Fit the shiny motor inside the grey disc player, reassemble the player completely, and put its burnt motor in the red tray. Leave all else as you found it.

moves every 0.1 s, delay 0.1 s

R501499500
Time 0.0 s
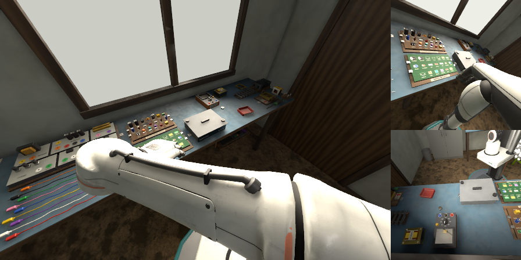C545 R463620315500600500537500593136t521485675i530648677m506649678r482650673l460647646e548533242 E521545

hold
Ri501500500m501500500r500485502l500497502
Ri503500500m502500500r501441491l502469509
Ri503500500m503500500r502417458l509424494
Rr503431425l510414454
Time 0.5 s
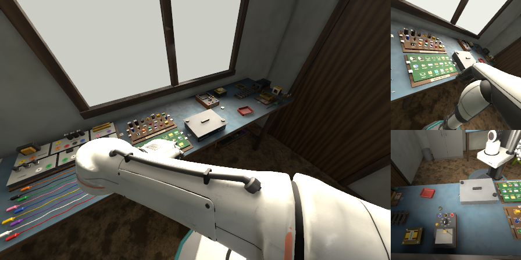C545 R463619315500600500537500593136t521485675i532648677m507649678r483607670l462626654e548533242 E521545

Rr502469435l506446436
Rl501487452
Rr501500492l499502479
Ri501498501r501500497l501502491
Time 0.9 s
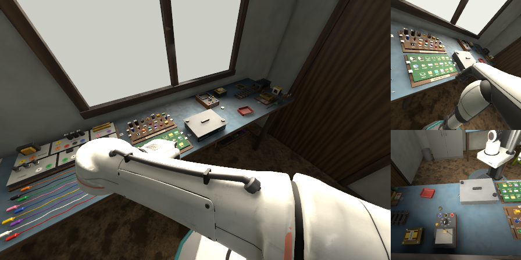C545 R463619315500600500537500593136t521484675i533648677m509649678r485557596l469555591e548533242 E521545

R501498500t500506501i501491501m500494500
R501494500t500511502i500486501m500488500
R501493500t500512501i500488500m500488500
Rt500513500i500490499m500488500
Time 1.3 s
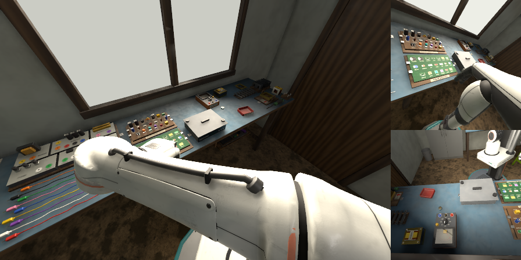C545 R463618315500600500537500593124t521493677i533636678m509640678r486557594l470556585e549533242 E521545

Rt500510500i500489500m500488500
Rt500511500i500488500m500488500
R501499499t500512500i500487500m500488500
Rt500510500i500488500m500488500
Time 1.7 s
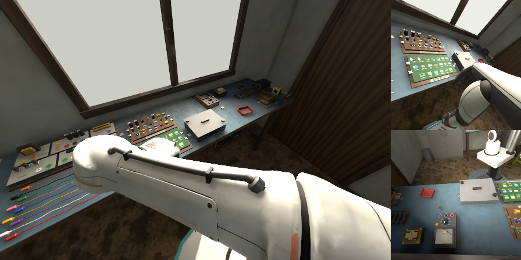C545 R463618315500600500537500593095t522507677i534622678m509625678r486557594l470556585e549533242 E521545

Rt500510500i500488500m500488500
Rt500509500i500488500m500488500 B503498503
Rt500510500i500488500m500488500 B511494510
Rt500510500i500488500m500488500 B521489519
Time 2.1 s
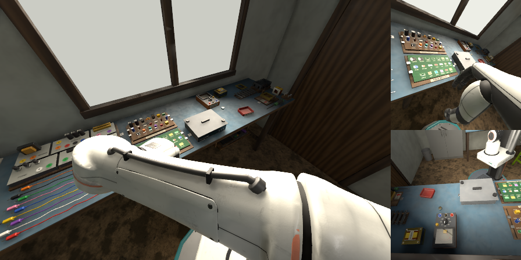C545 R464618315501600500537499593067t522520677i534606678m509609678r486557594l470556585e549533242 E521545

Rt500510500i500488500m500488500 B531484528
Rt500510500i500495500m500488500 B539480536
Rt500511500i500495500m500495500 B546477543
Rt500507500i500499500 B551474548
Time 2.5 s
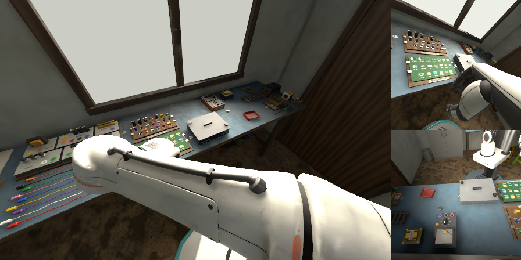C545 R464617315501600501537499593040t522532677i534594678m509594678r486557594l470556585e547533240 E521545

R501500501t500509498i499493499m500495498r500500498l500500499 B556472552
Rt500502500i500499500m500498500r499500500l500499500 B558471554
Rt500506499i500497499m500498499l501500500 B559471555
Rt501517496i499493498m500494498r500501497l501500497 B557472553
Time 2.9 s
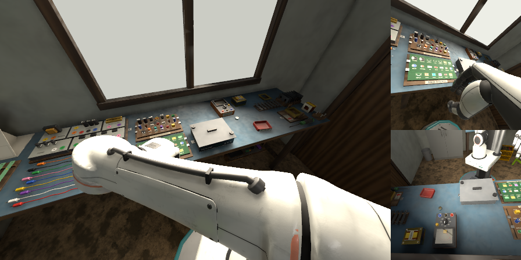C545 R463618315500600500537499593029t522540676i533590678m509591677r486557593l470555584e546533239 E521545

Rt500501500i500502500m500500501r500500501l501500500 B556473552
Rr500500501l500500501 B550475547
B545478542
B537481535
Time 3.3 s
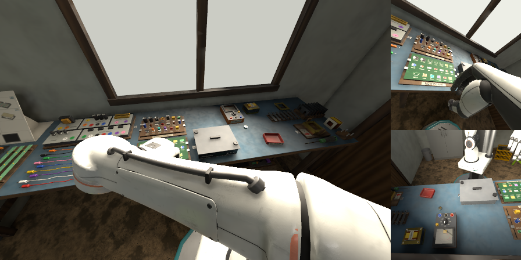C545 R463618315500600500537500593026t522543676i533591678m509591678r486557593l470555584e546533240 E521545

Rm500501500 B529485527
B520489519
B510495510
hold
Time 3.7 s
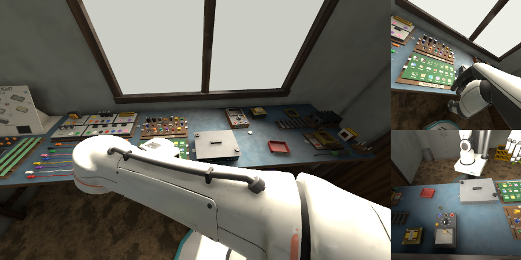C545 R463618314500600500537500593029t521542676i533591678m509592678r486557594l470556585e548533241 E521545

hold
hold
hold
hold
E490500
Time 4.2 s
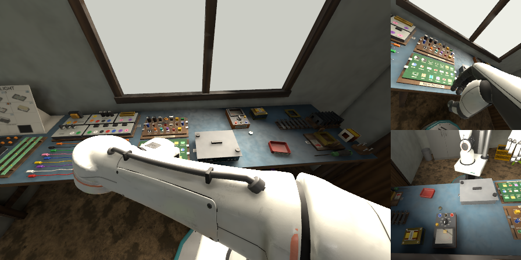C545 R463618315500600500537500593029t521542676i533591678m509592678r486557594l470556585e549533242 E521545

E467501
E444502
E434502
E448502
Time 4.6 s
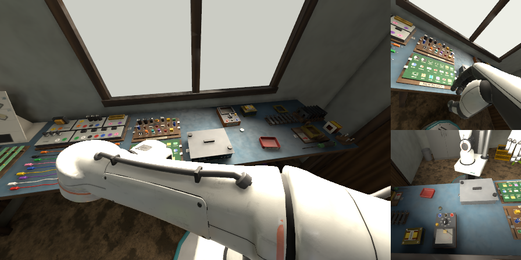C545 R454618310500600500526500597029t521542676i533591678m509592678r486557594l470556585e547533248 E515545

hold
hold
hold
hold
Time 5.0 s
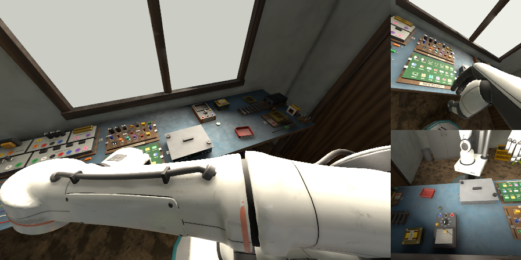C546 R441617302500600500509500600029t521542676i533591678m509592678r486557594l470556585e543532256 E505545

hold
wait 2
R501502500
R501508500e500508500
R501512500e500514500
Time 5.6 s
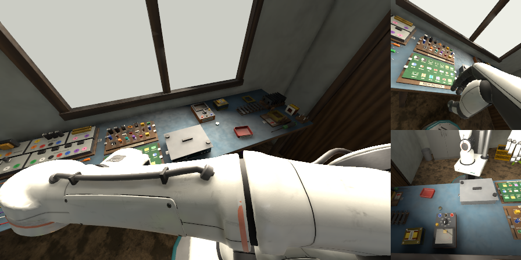C546 R440618302500600500508500600029t521542676i533591678m509592678r486557594l470556585e543532256 E504545

R501508500e500511500
hold
hold
hold
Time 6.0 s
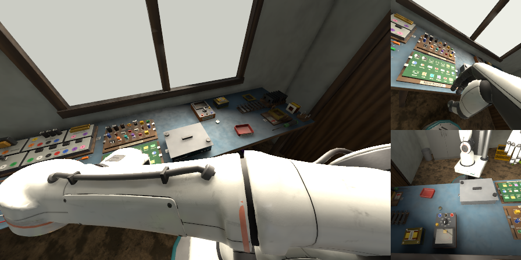C546 R440617301500600500508500600029t521542676i533591678m509592678r486557594l470556585e543532256 E504546

hold
R505500508500499500500
R510500516500498500500
R514499524500497500500
R518499529500496500500
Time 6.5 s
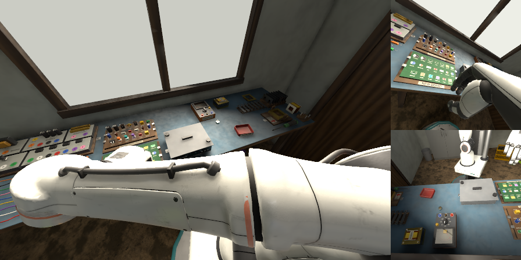C546 R442618305500600500507500600029t522542676i533591678m509592678r486557594l470556585e545533256 E504545

R524499535500495501500
R529499539501494501500
R532499540501494500500
R534499539501494500500
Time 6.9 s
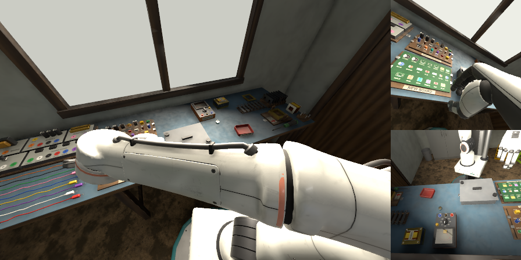C546 R452618319500600499499501600029t522542676i533592678m509592678r486557594l470556585e552534252 E504545

R536500538502494500500
R539499537502494500500
R540500533502494500500
R542500532502494500500
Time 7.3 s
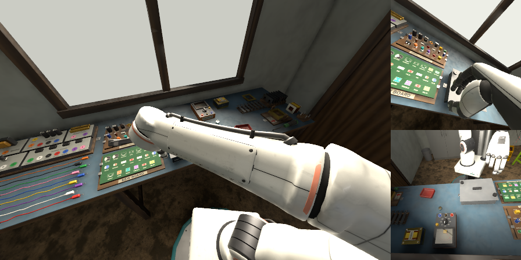C546 R467618336500600499489502599029t522542676i533592678m509592678r486557594l470556585e556535243 E504545

R543500530502495500500
R545501529502495500500
R546502526502494500500
R547502524501494499500
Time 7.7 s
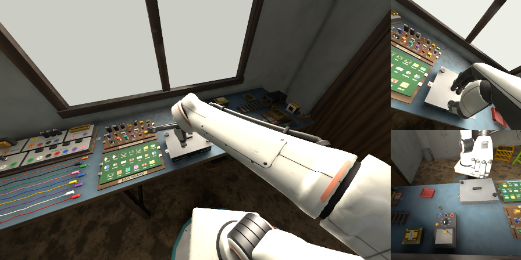C546 R485619349500600499479501598029t522542676i533592678m509592678r486557594l470556585e553537234 E504545

R548503522501495499500
R547504519501495499500
R543504516501495499500
R537503512501496499500
